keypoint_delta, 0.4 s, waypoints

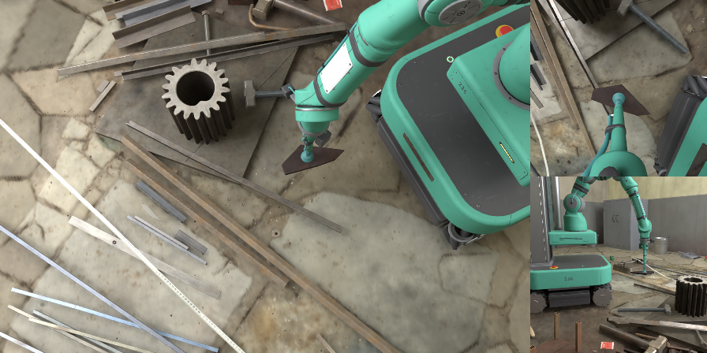R 61 1295 456, -3 100 -1, 68 2 73, 0. Camera 1481, -3 95 30, 100 4 0

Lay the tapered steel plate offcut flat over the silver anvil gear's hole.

R386439573497500506503500500
